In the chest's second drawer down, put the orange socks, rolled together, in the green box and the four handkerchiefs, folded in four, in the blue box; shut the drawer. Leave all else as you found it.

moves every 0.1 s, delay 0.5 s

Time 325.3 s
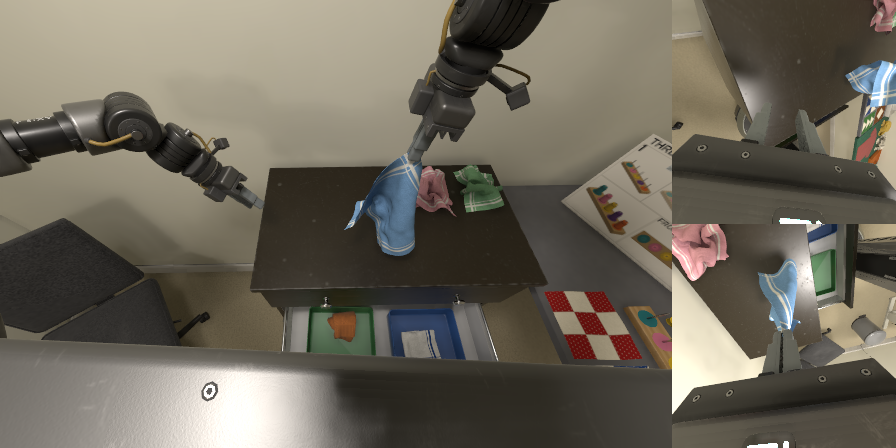C558 R536580341483599501492500400002e603502313 L452633353555584506577453457032e370557309

R500498498500507499500 L518498497518504494500
R500498498500507499500 L518498497518504494500
R500497498500507500500 L518498497519504494500
R500497498500507500500 L519497496519504494500
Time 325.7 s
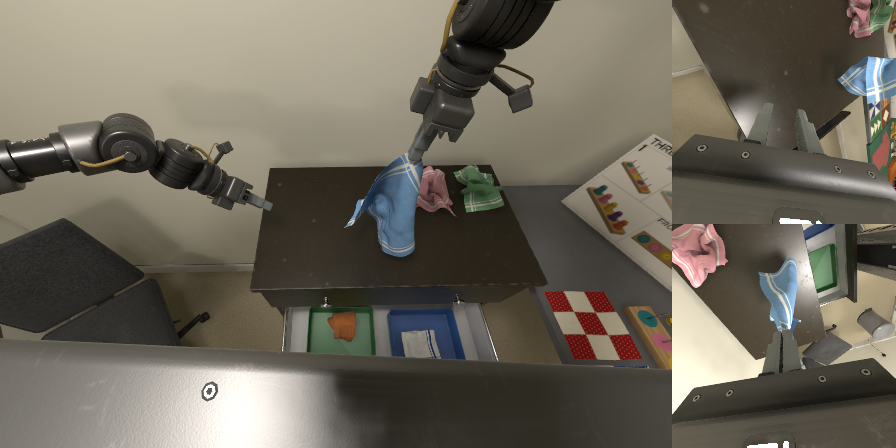C558 R535580341483599503485500401002e603502313 L458633353560578519572458445032e367561305

R500498498500507500500 L519497496519504494497e499520491
R500498498500508500500 L520497496519504494500
R500498498499508500500 L520497496519504494500
R500498498499507500500 L519498496519504494500
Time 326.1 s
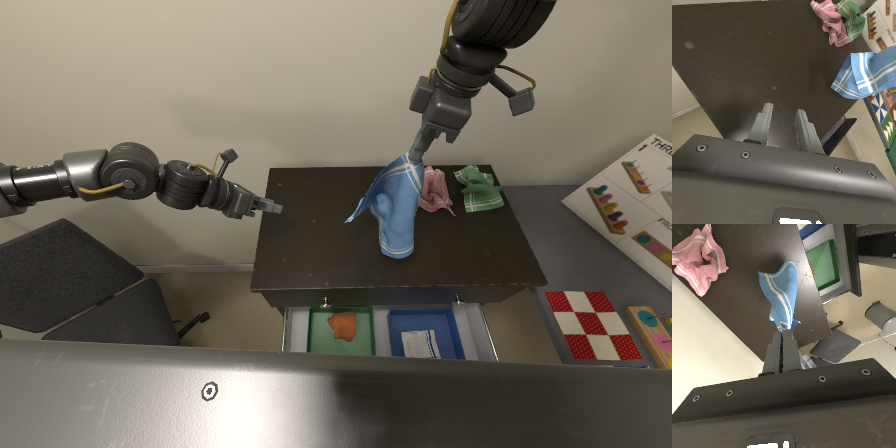C558 R535579340485599504474500403002e603501313 L466632352567565535565470430032e365568301

R500498498500507499500e498495497 L519497496519505493500
R500498498500507499500 L518497495519505494500
R500497498500507499500 L518497495519504494500
R500497498500507500500 L518497495518503494500
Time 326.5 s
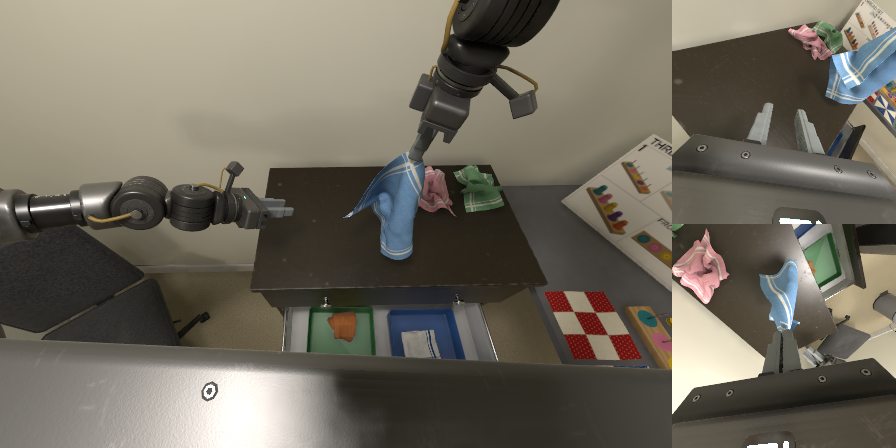C558 R535578339485599506465500406002e603500312 L473631350573552545560483422029e365577298

R501498499500507500500 L517497495517503494500
R501498499500507500500 L516497495517504495500
R500498499500506500500 L516497495516504495497e513518499
R499498498500505500500 L515498495515503495500e514517501
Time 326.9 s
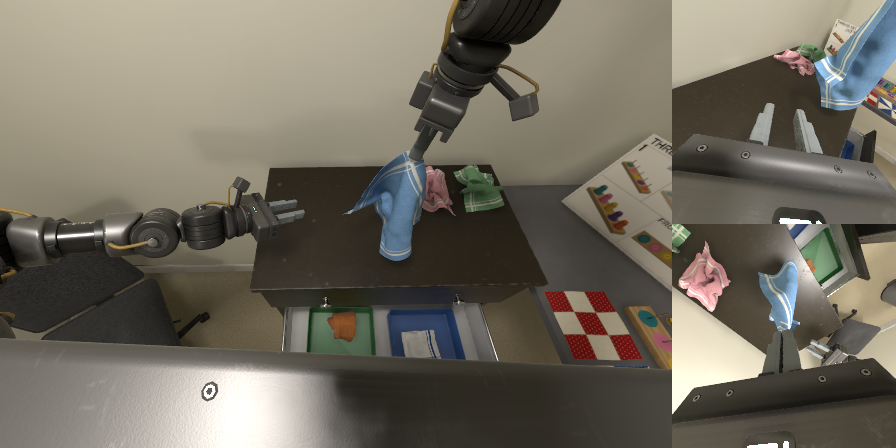C558 R535577339487599506457500410002e602499311 L480630349579533551554500416029e368587295

R499498498500505500500 L514497495514503496497e513516500
R500498498500505500500 L513498495514503496500e512516499
R500498498500505500500 L513497495513503496500
R501499499500505500500 L511498495511503496500
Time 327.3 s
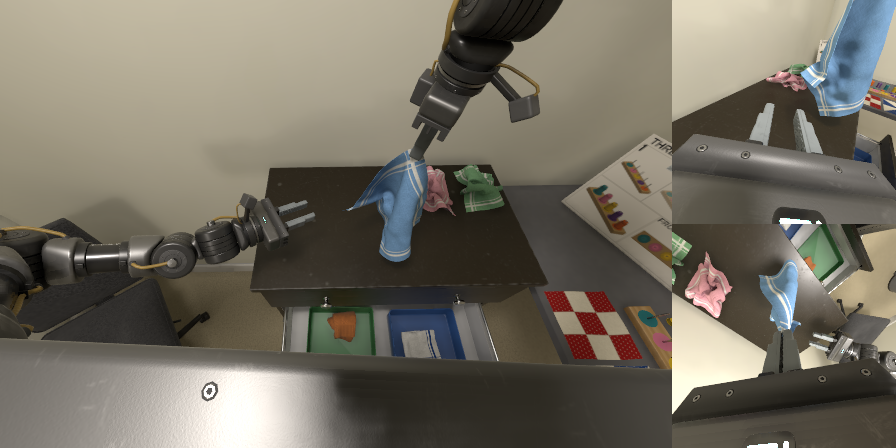C558 R535576338488599508447500415002e602498311 L488628347584513552550518415029e373597294

R500499499500504499500 L510498496510502497500
R500499499499503499500 L508499497509502497500
R500499499499503500500 L508499497508502498500
hold
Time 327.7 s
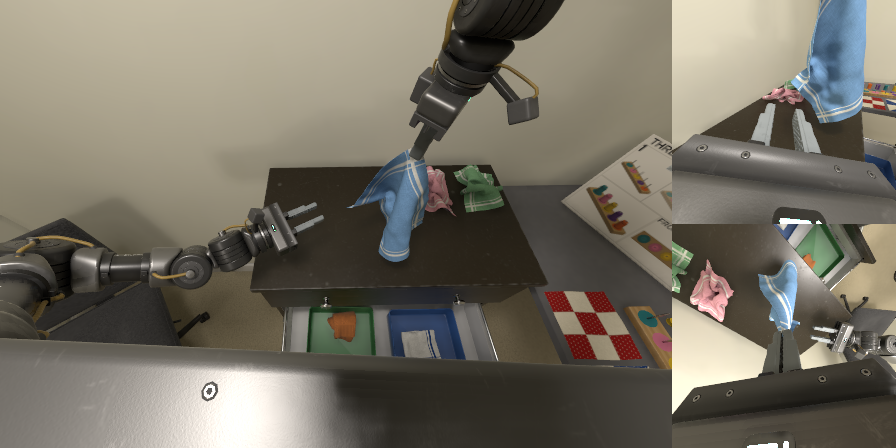C558 R535575337488599509442500418002e601498311 L492628345586500550548530418026e378603294

hold
hold
hold
hold
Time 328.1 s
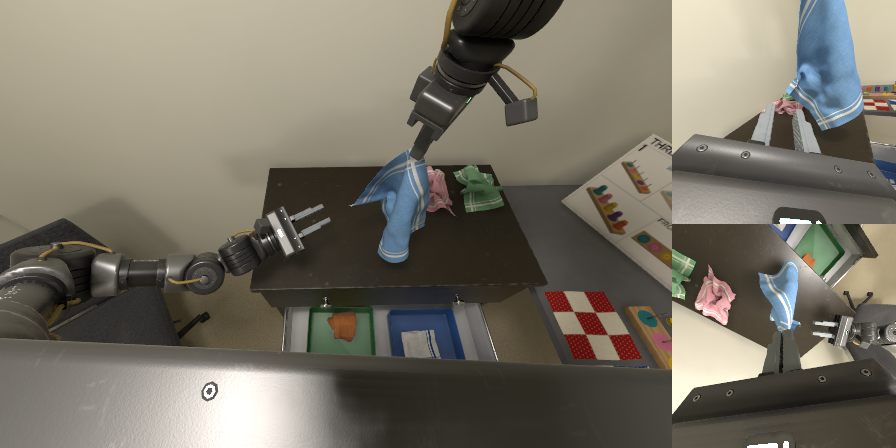C558 R535575337490599509438500421002e601497311 L496627344588489547547539421026e382607294

hold
hold
hold
hold
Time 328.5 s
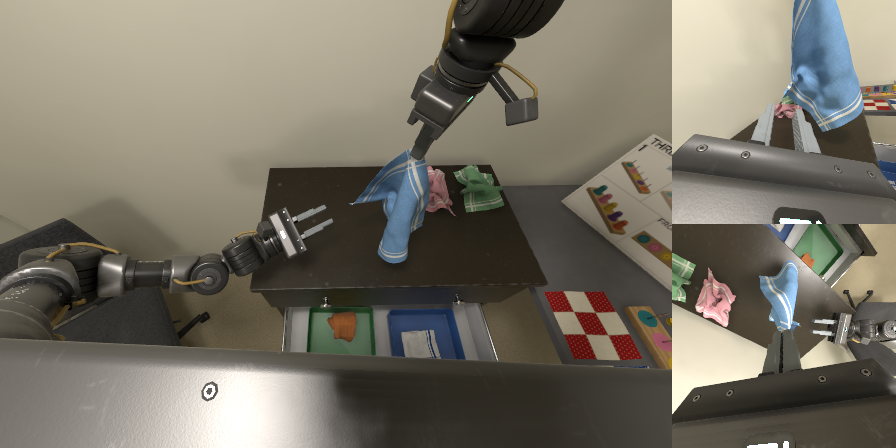C558 R535575337489599509437500422002e601497311 L497627343588488546546541421026e382607294

hold
hold
hold
hold
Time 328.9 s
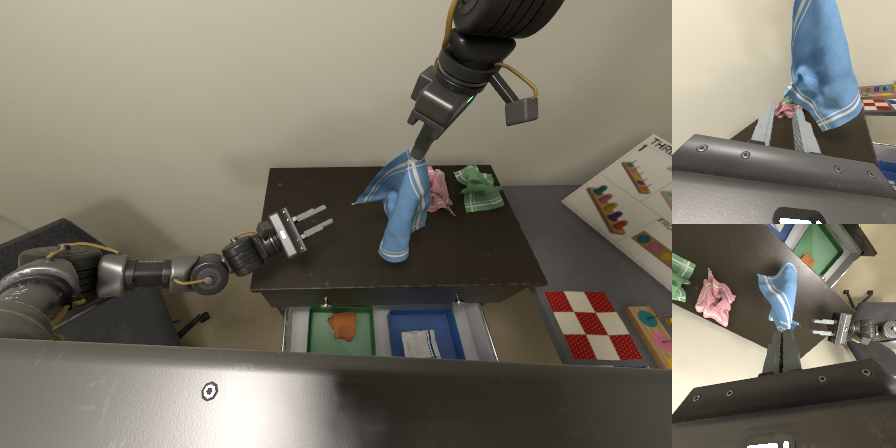C558 R535575337489599509437500422002e601497311 L497627343588488546546541421026e382607294

hold
hold
hold
hold
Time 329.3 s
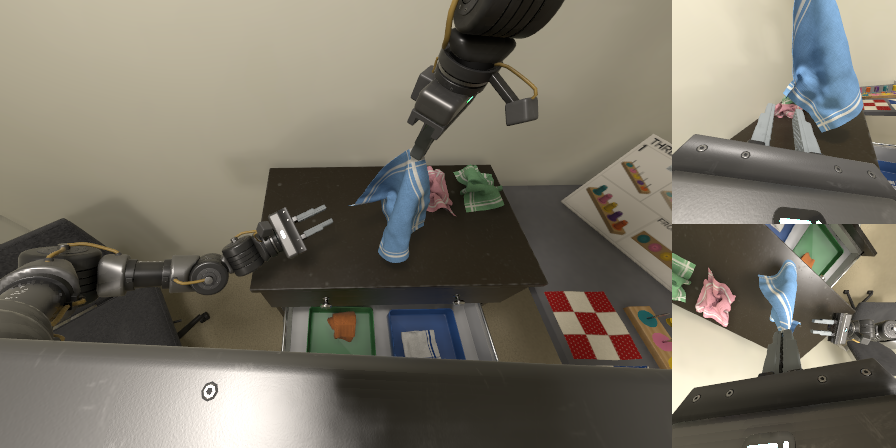C558 R535575337489599509437500422002e601497311 L497627343588488546546541421026e382607294

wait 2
L505497501500503501500
L509495502500506502500
L512494504499509504500
R500500500 L513494505499510505500
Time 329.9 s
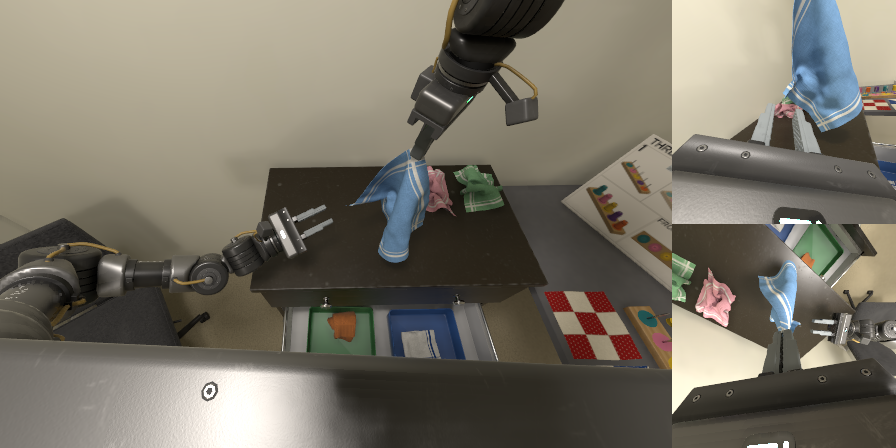C558 R535575337489599509437500422002e601497311 L497627343588488546546541421026e382607294

L514494505499508504500
L513496504499506503500
L512498503
L512499504
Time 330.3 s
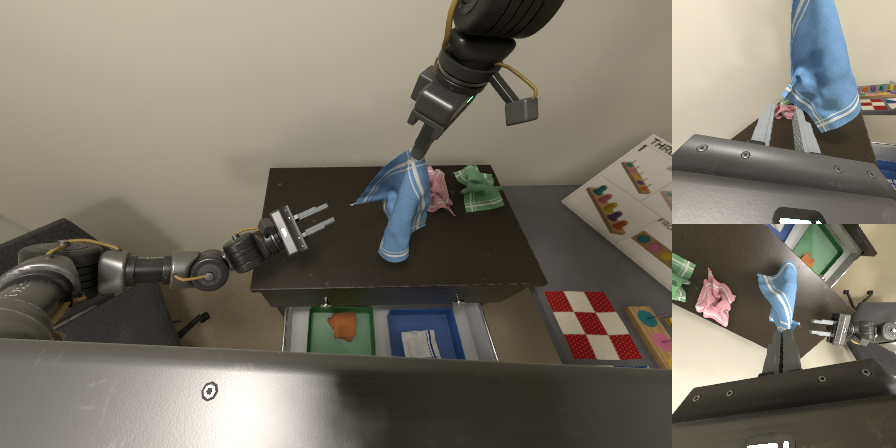C558 R535575337489599509437500422002e601497311 L499626344590490541542541419026e383604298

L512499503
L511499504
L511499503
L510499503
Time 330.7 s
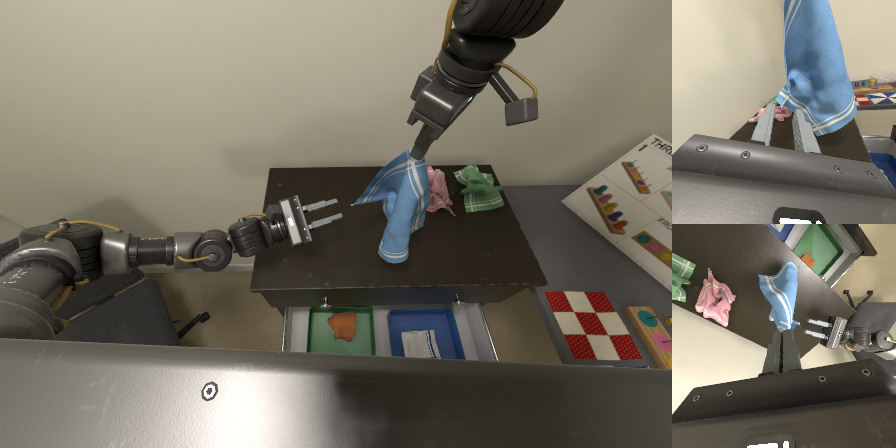C558 R535575337489599509437500422002e601497311 L504624346595495532531542415026e385600303

L508499503
L506500502
L504500501
hold
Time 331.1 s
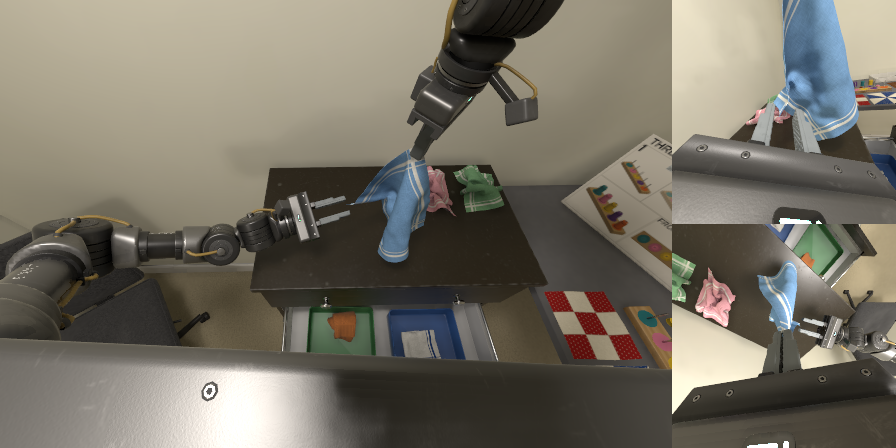C558 R535575337489599509437500422002e601497311 L509624347595495532531542415026e389602306

hold
hold
L500500500500500500474
hold
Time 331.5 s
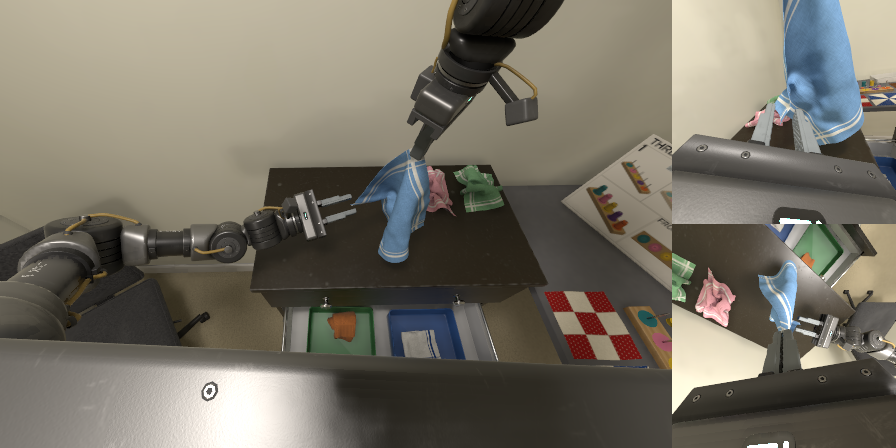C558 R535575337489599509437500422002e601497311 L512623348595495532531542415026e391602307

hold
hold
hold
hold
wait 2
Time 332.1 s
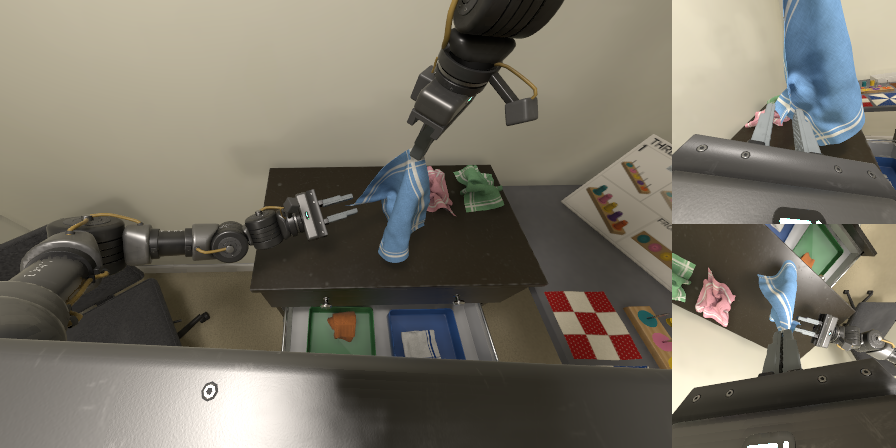C558 R535575337489599509437500422002e601497311 L512623349595495532531542415008e391602307

hold
hold
R499502499500499501500 L497498498499500502500
R498504498500497502500 L493497496497500505500
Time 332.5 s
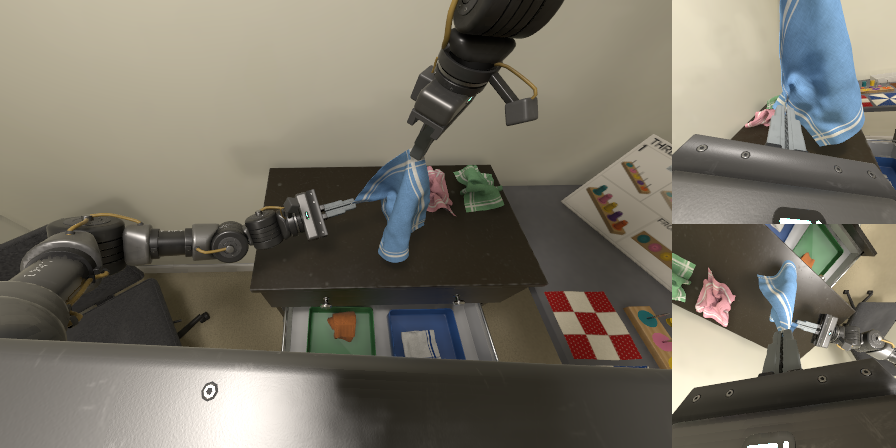C558 R535575337489599509437500422002e601497311 L512623349595495532531542415002e391602307

R497507496500495503500 L490495494495501508500
R496508495500495503500 L489494492494501509500
R496509495500494504500 L487493491494501511500
R496510495500493504500 L486493490493501512500
R496510494500492505500 L484493490492502513500e483465507
R496511494500492505500 L484492489491502513500e484462508
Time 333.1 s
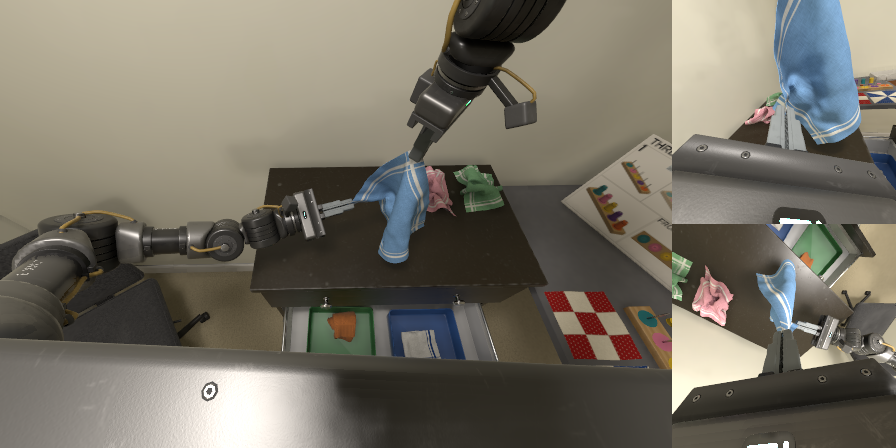C558 R535576336487599508440499420002e602499311 L510623347595502532528540413002e388599307

R495512494500492506500 L482491489491501514500
R495513494500492506500 L482491487490501515500
R494513493500491506500 L480490487490502516500
R494514492500490506500 L479490486490502517500
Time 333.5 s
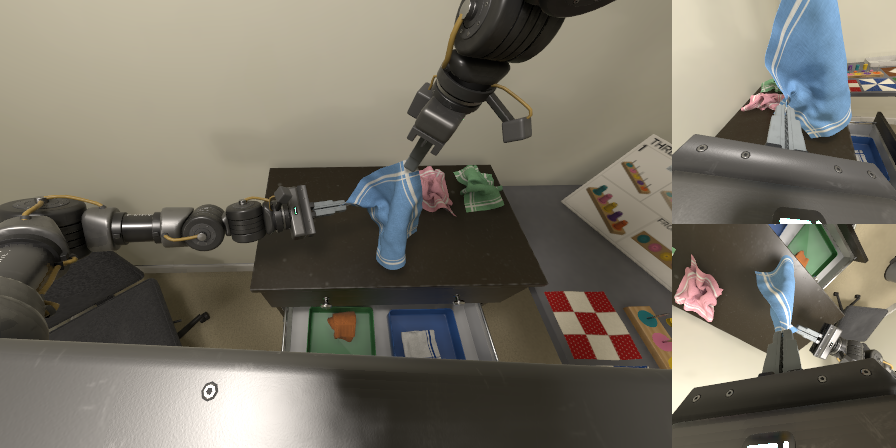C558 R533581334480598506449495414002e606503313 L504619343593522529520535408002e381588309

R494514492500490506500 L479490486490502517500
R495513493500491506500e508513501 L479490486489502517500
R495513493500490506500 L479490487489502517500
R495513493500490506500 L478489486490501517500
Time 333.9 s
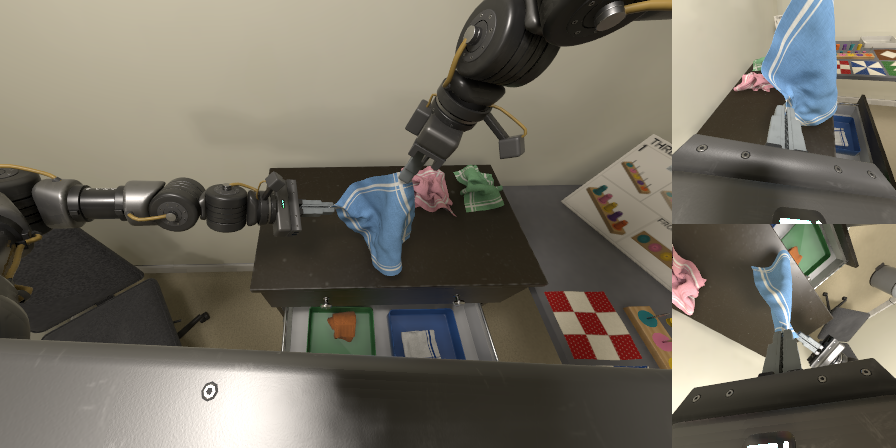C558 R531586331471596503461491409002e610509314 L496616338587544523513526404002e376572311

R495514492500491506500 L478489486490501516500
R495513493500491506500 L479490486490501516500
R495512493500491505500 L480490487490502515500
R496512493500492505500 L481490487490502515500
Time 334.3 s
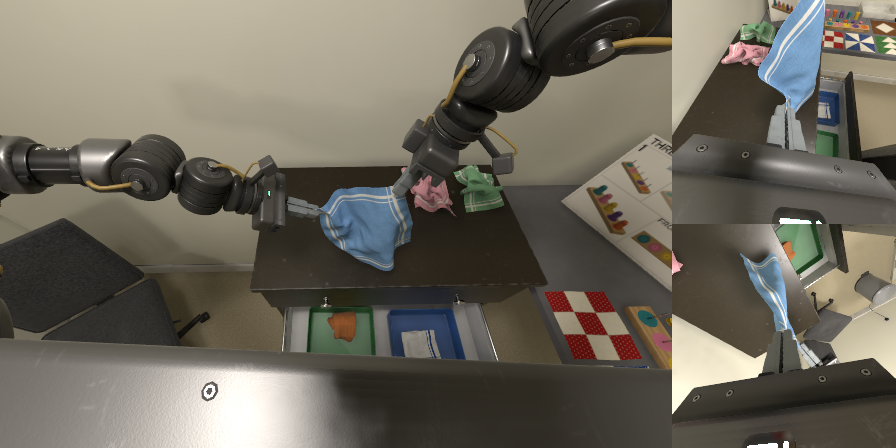C558 R529591329465594500472489405002e613515315 L489612333577562515507515401002e375555314

R496511493500492505500 L482490488491502514500e511467503
R496510494500493505500 L483491488492501513500
R496509495500493504500 L485491489492501512500
R496508495500494503500 L486492490493501510500
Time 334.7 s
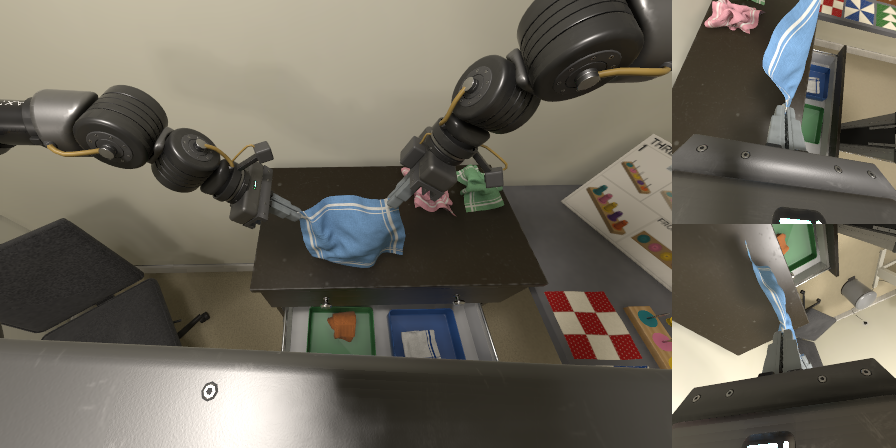C558 R526597326457590494487487402002e616522316 L479607327560580504504502400002e377540316

R497507496500495503500 L488493492494501508500
R498506497500496503500 L490494493495501507500
R499503498 L494496496
hold
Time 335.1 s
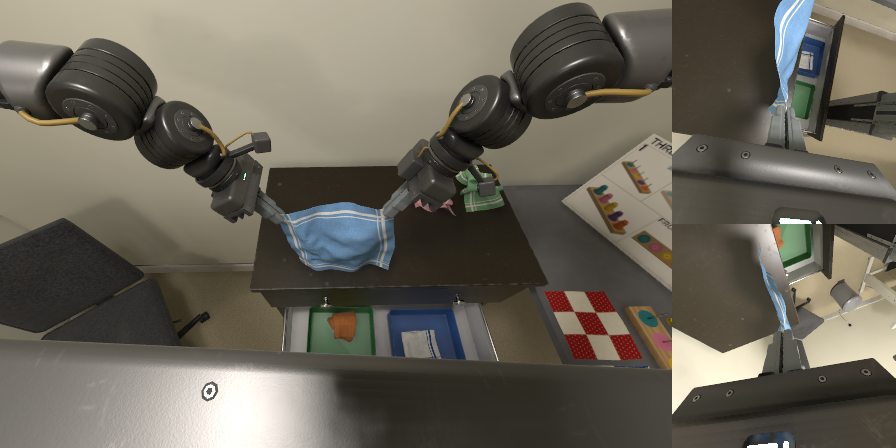C558 R525600324453588490496487401002e617527316 L473604323547588495503493400002e380529316

R500500499
hold
hold
hold
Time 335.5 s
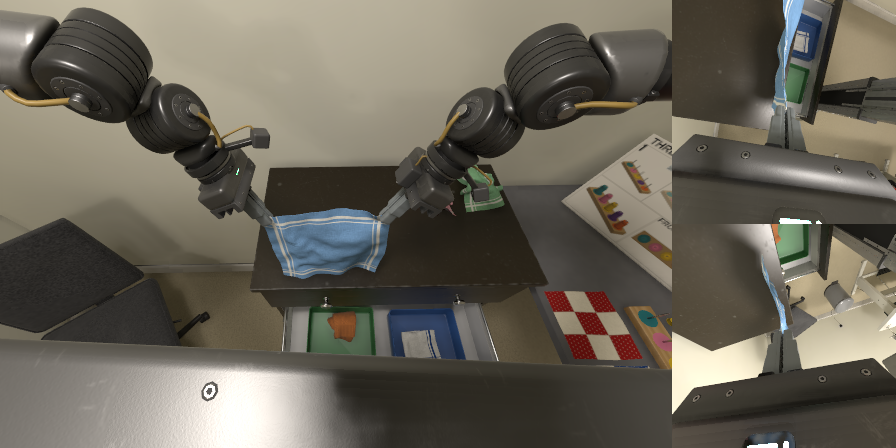C558 R524602322450586487502487401002e618530317 L469602321538592489503486401002e383524316

hold
hold
hold
hold
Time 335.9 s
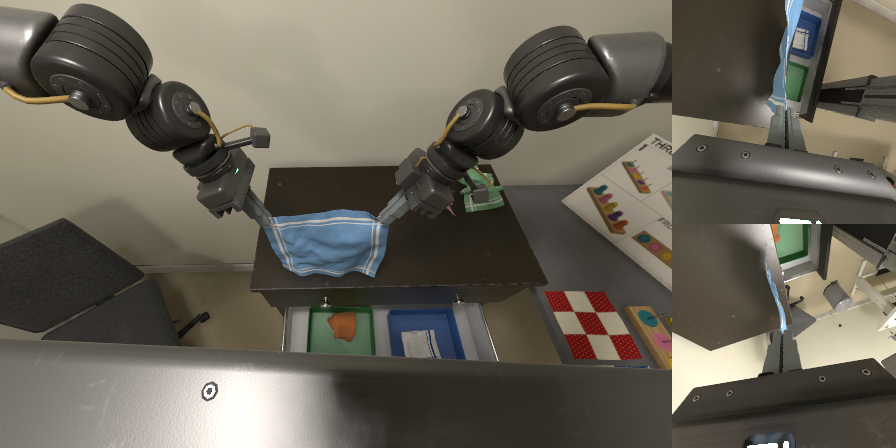C558 R524602322450586487502487401002e618530317 L469602321538592489503487401002e383524316

hold
hold
hold
hold
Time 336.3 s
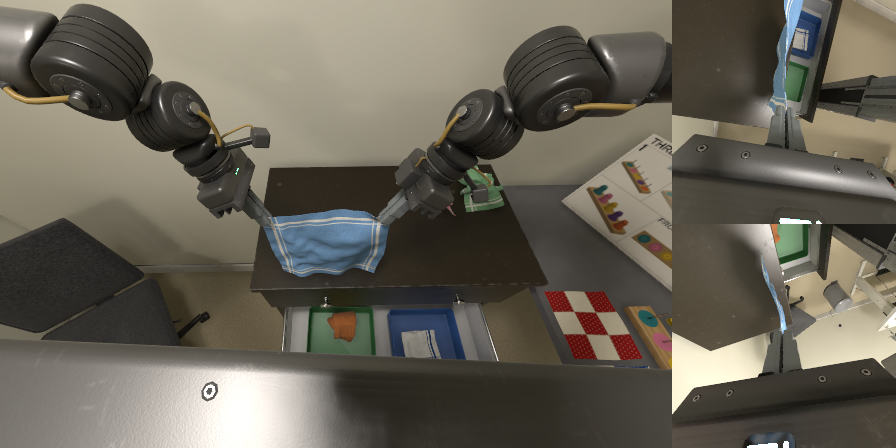C558 R524602322450586487502487401002e618530317 L469602321538592489503487401002e383524316

R501501490496499500500 L500501490496500500500
R501501479492499500500 L500502479492500500500
R502502468488500499500 L499502468488500500500
R502502463486500499500e504503499 L499502463486500500500
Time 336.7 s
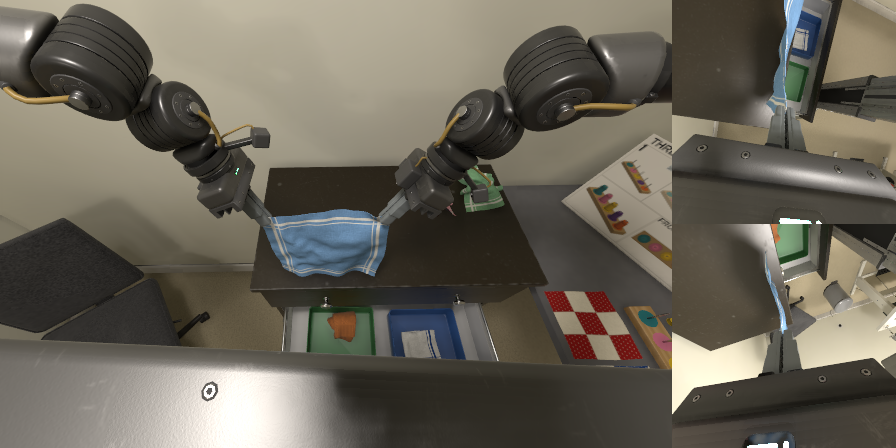C558 R524602322450586487502487401002e618530317 L469602321538592489503487401002e383524316

R503503461486499500500 L499503461485500500500
R503503462486499500500 L499503462486501500500e498507501
R502504468489500500500 L499505469489501500500e499507501
R501507476492500500500 L500507477492500500500
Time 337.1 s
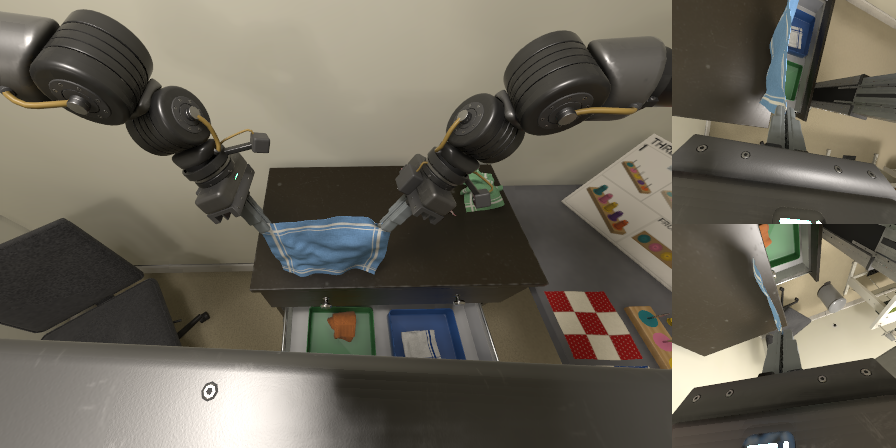C558 R525603315451585479503478403002e619532316 L469602314538590481503478403002e382525316

R501516485 L500516485
R500525492 L500525491
R500536495 L500536495
R500541497 L500541497
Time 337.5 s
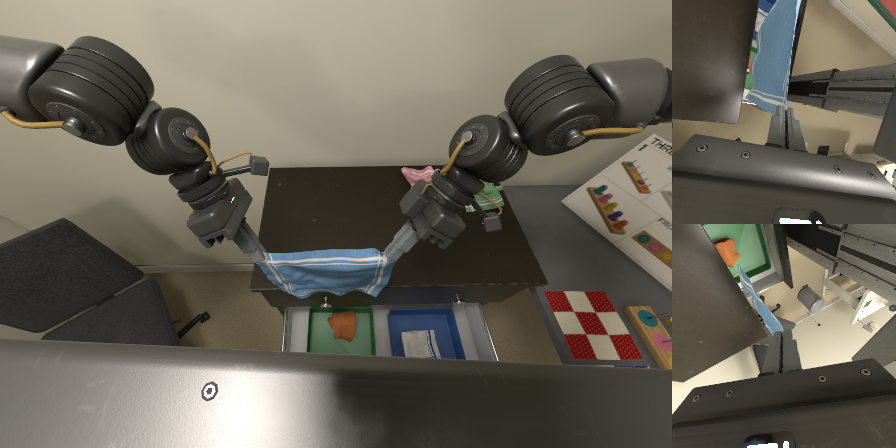C558 R526605301452580464503461408002e621535316 L469604300538585465502461408002e381528317

R501538499 L500538499e505527507
R501531502 L500531502501500500500
R500524509504500500500 L500523509504500500500
R500519517507500500500 L499519517507500500500
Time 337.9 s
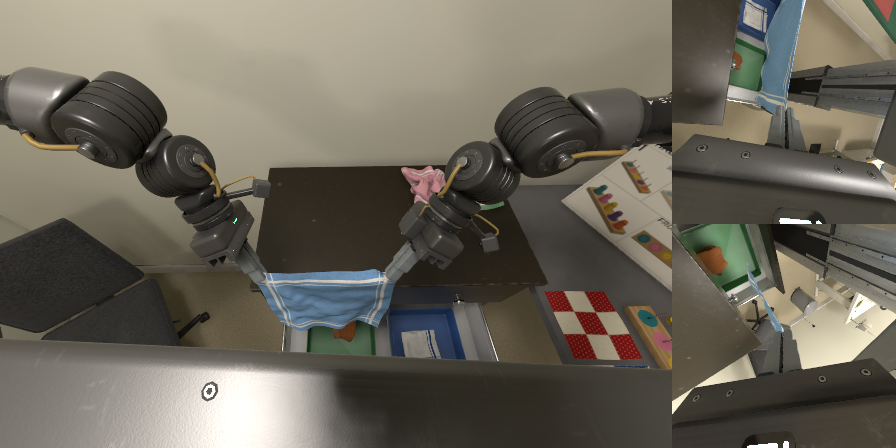C558 R526613296451579462503458409002e620543318 L469613295538584462503457410002e382536319

R499516528511500500500e495501504 L499516527511500500500
R499514536514500500500 L499515535514500500500
R499513543516500500500 L499513542516500501500
R499512546516501500500 L499512546516500501500e503498503
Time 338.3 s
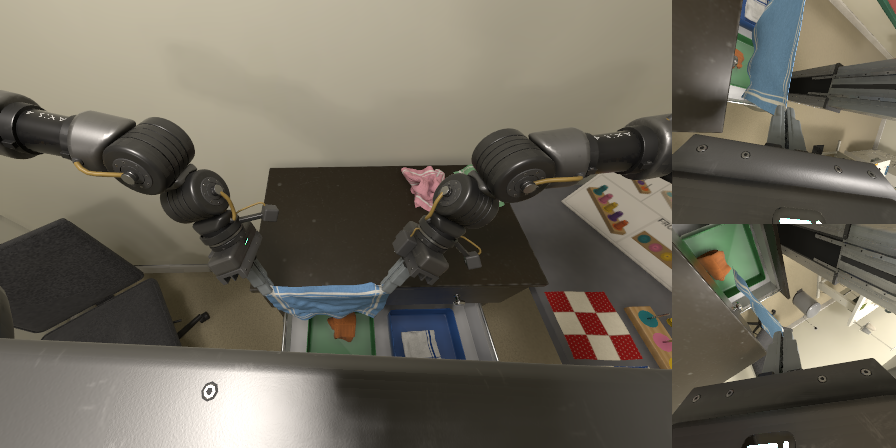C558 R526627297451579462503459409002e619553318 L469626296538585463502459409002e384546321

R499512546516501500500 L499511547516500500500e503500501
R500511546516500500500 L499511546516500500500e501503501
R499512543513500500500 L499512542513499500500e502506502
R499511540511500501500 L500512540511499500500
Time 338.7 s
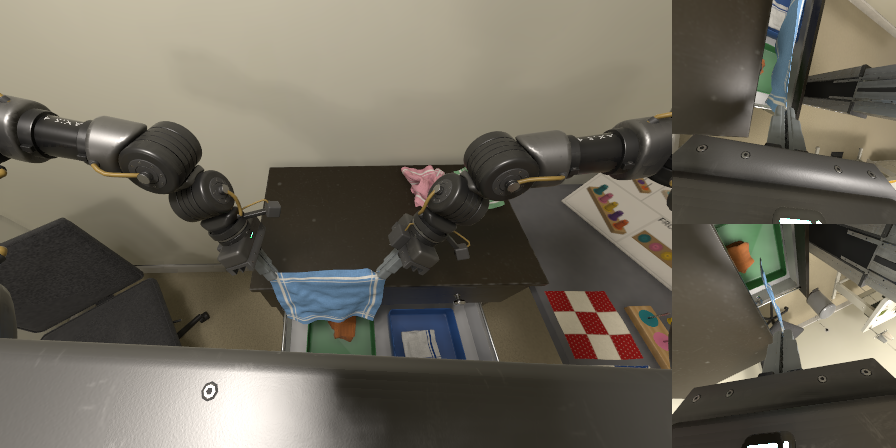C558 R526633313451585479504478403002e618553319 L468632311538591480502478403002e384547322

R499514537509500500500 L499514537509500500500
R500514536508500500500 L499514536508500500500
R499514536507500500500 L500513536507500500500
R499515536506501501500 L499514536506500500500
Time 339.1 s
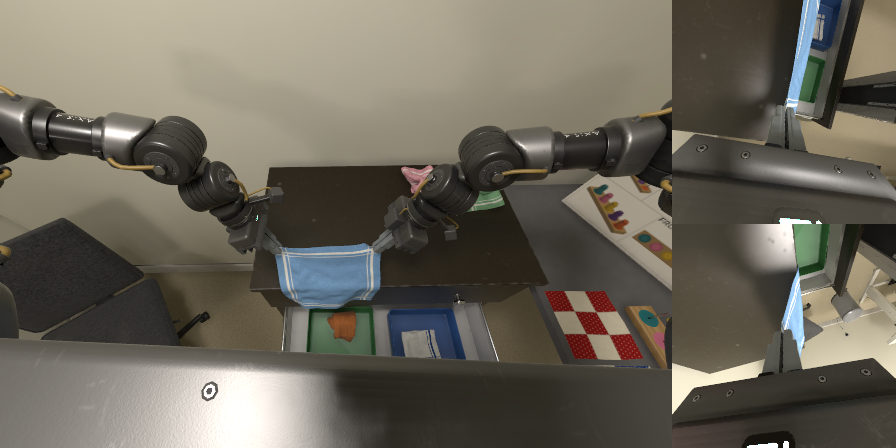C558 R525639331451587495504497400002e616555321 L468638329537593498503497400002e385549322

R499514537506501501500e488507506 L499514536506500500500
R500515537506500500500 L499515537506500500500
R499514537506500500500 L499516537506499500500e512509506
R499515536505500500500 L499515537506499500500
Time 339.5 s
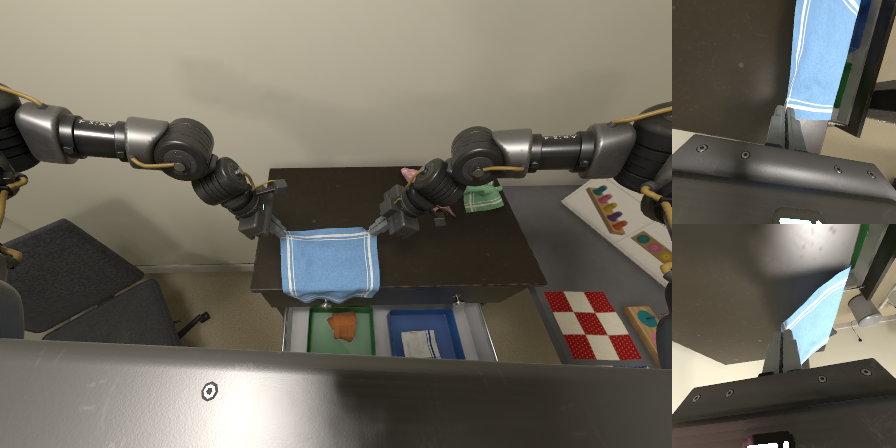C558 R524644345450587504504507400002e613559322 L467644343537593507502507400002e387553323

R500515535505501500500 L500515535506500500500
R500514534505500500500 L499514533505500500500
R499513531505500500500 L499512531504500500500
R499512530505500500500 L499512529504500500500
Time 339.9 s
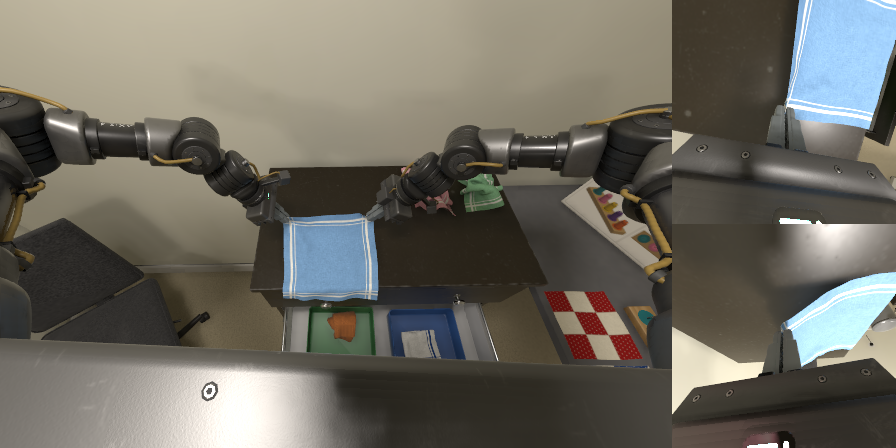C558 R524649358450586510504513401002e608561324 L467649356537592513503513401002e390556325

R499512527504501500500 L500511527504500500500
R500510524503501500500 L500510524504500500500
R499508520503500500500 L500508520
R500506516503500500500 L499507516503500501500
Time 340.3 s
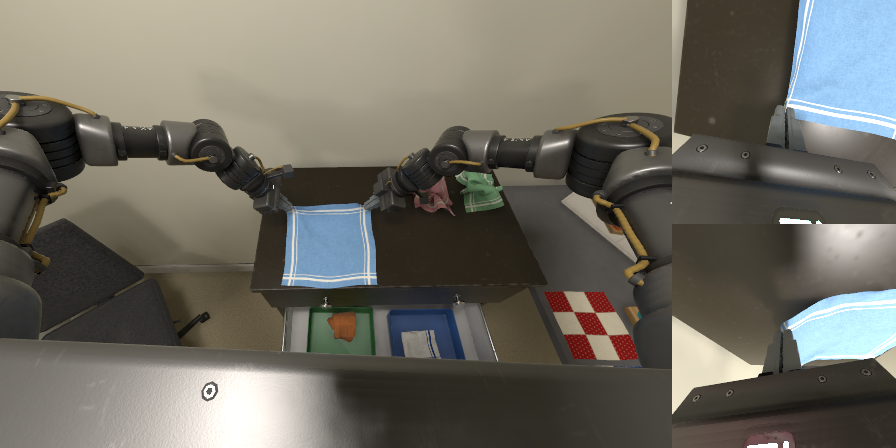C558 R524655372450585515504520402002e601566326 L466655370537591519503519402002e395560327

R500503510 L500503510
hold
R500500500 L500500500
hold
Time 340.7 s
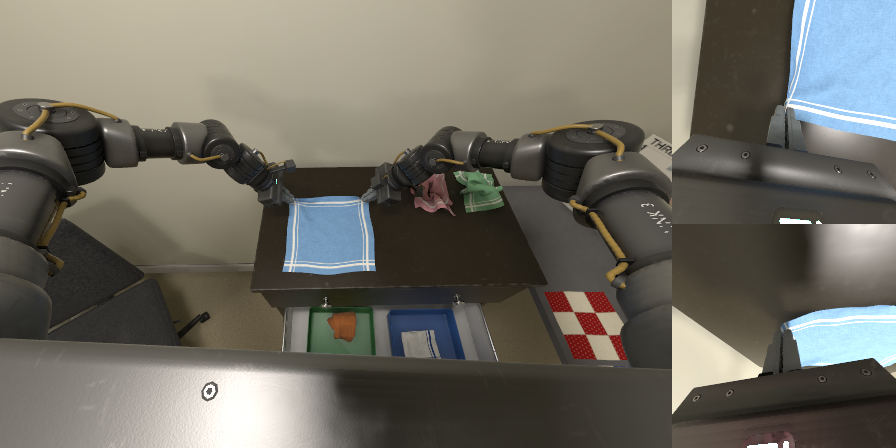C558 R523660382449584519504524403002e595570327 L466659380537590523502524403002e400564329

hold
hold
hold
R501495495497500500500 L501495496498500499500
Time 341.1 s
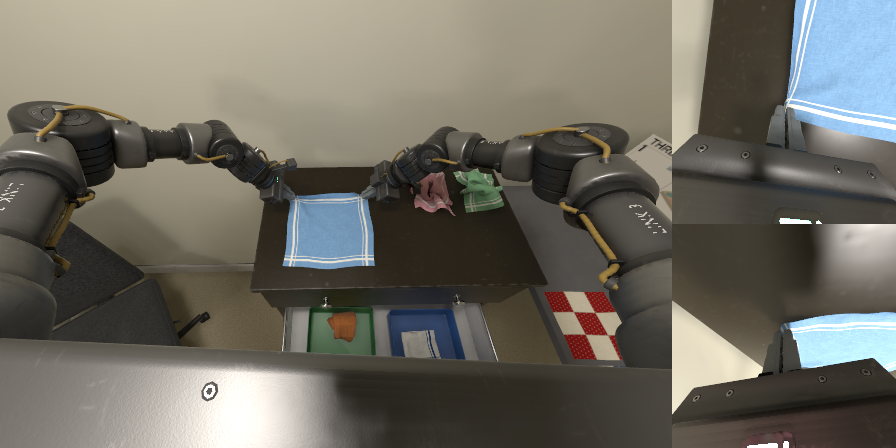C558 R523661384450584520503526403002e593571328 L466660382536590524502525403002e401565329

R502490490495501500500 L501490491495500499500
R502486486492501500500 L502485487492500500500
R502484482490501500500 L502483484490501500500
R502482480491501500500e507483502 L503482483491501500500
R502481480493501500500 L502481482492501500500
R501481479495501500500 L501481481
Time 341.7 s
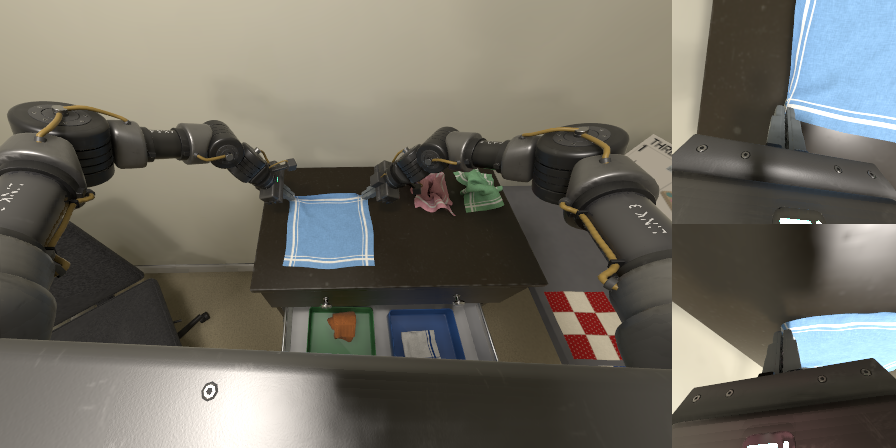C558 R523660383450584518503523403002e594569327 L466659381537590523502524403002e401564329

R500480479 L501480480
R500480477 L500480478
R500479476 L500479476
R500482474 L499482474
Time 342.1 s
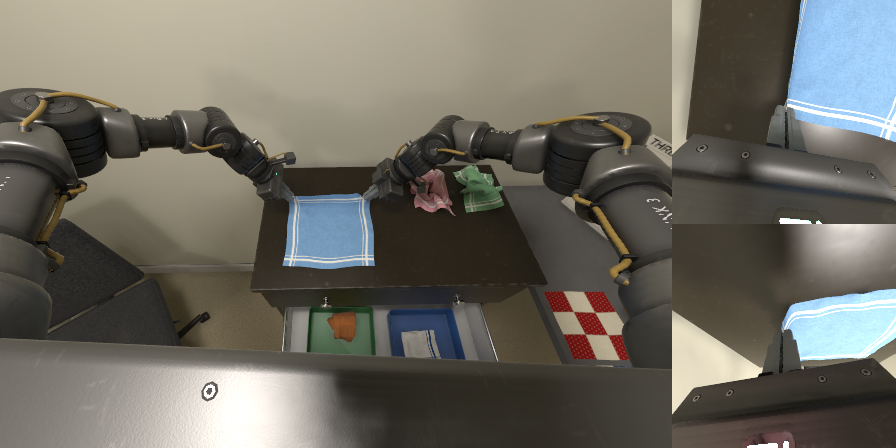C558 R524653376450586510501512401002e597563328 L467652375537592512502512401002e400558330

R500486473 L500486473e487490494
R500494473502499500500 L500493473501500499500
R500500474504499500500 L501500473502500500500
R500507474508500500500 L500507473505500500500
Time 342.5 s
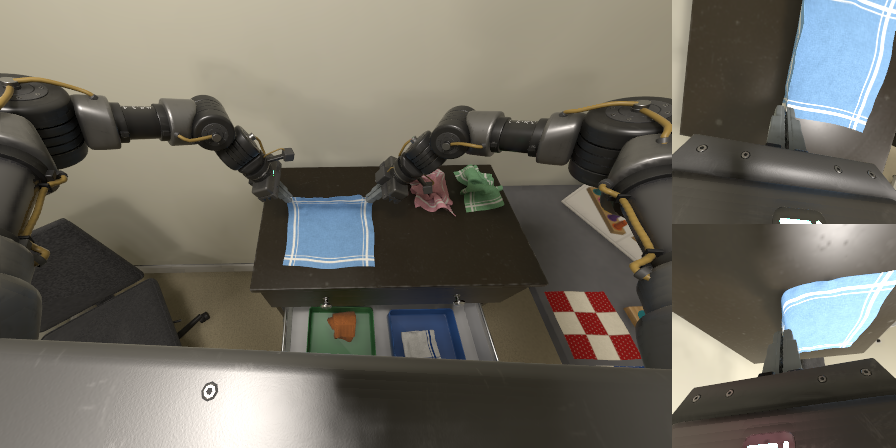C558 R525644366450586508500509400002e604558326 L467643366537592509501509400002e395553328

R500509475512500500500e516510490 L500510474508500500500
R500512475514500500500e514514490 L500513475510500500500
R500513477515500500500e513519489 L501513476511500500500
R500517478515500500500e512525488 L500517477511500500500
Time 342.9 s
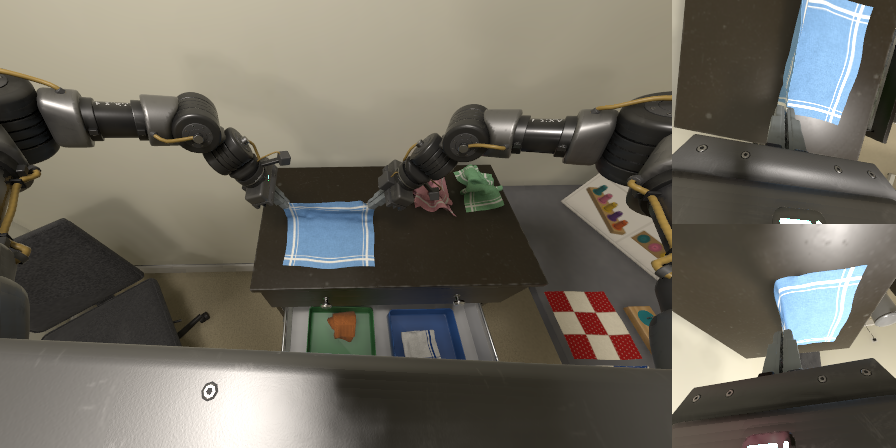C558 R525641357450586509501511401002e611557323 L467640357538592510502511401002e389551325

R500520480515500501500 L500520479512500500500
R500522482515500501500 L500522482512500500500
R500521484514500500500 L500521484511500500500
R500517487511500500500 L500518487509500500500e493526489
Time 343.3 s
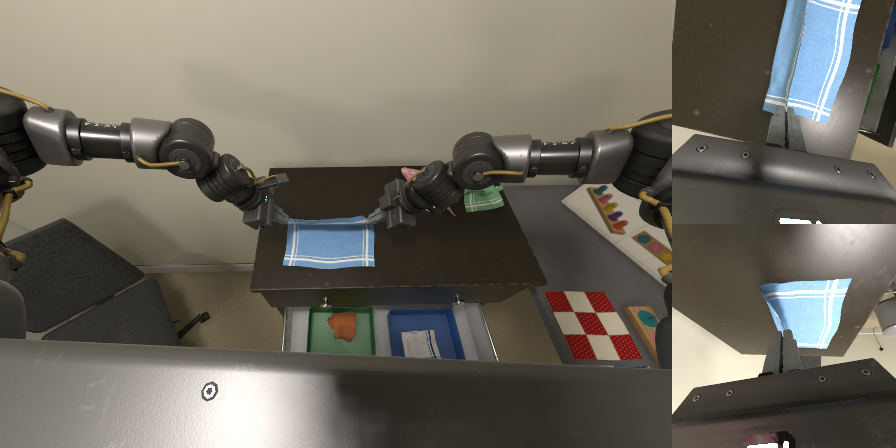C558 R525644347450584522501526404002e616563319 L468643347537591520501521402002e385556322

R500514490509500500500 L500515489507500500500
R500512492507500500500 L500512491506500499500
R500511493506500500500 L500511492505500499500
R500509494506500500500 L500510494504500500500
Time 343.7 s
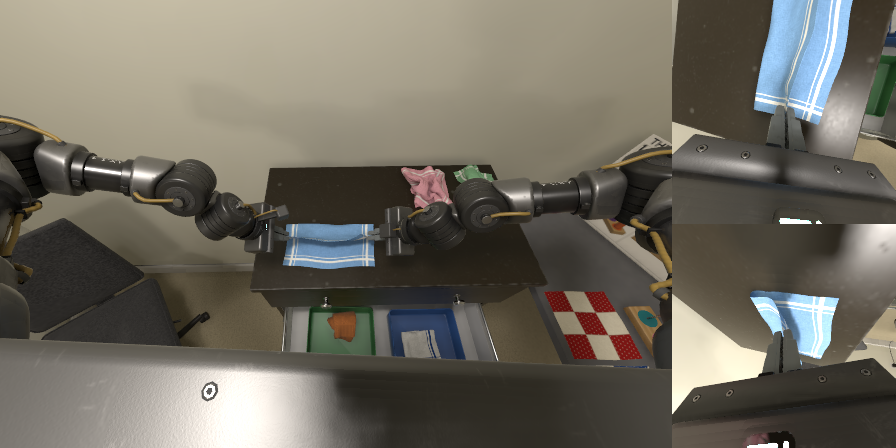C558 R525652340450577539501546411002e621576312 L468652338537586534501537407002e383568318

R501509494505500500500 L500509495504500500500
R501507495504500500500 L501507496503500500500
R501506497503500500500 L500506496503500500500
hold
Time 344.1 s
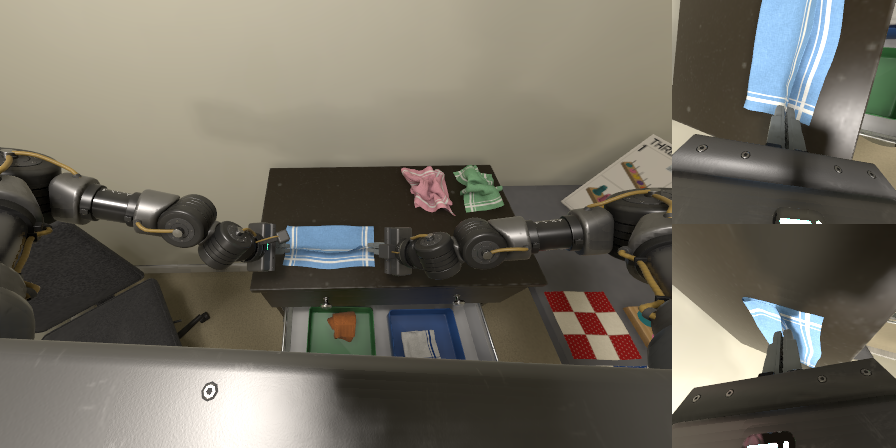C558 R525658336450572547501555417002e623586306 L468658334537583542502545411002e380576314

hold
R499500500501501500500
R500500500
hold
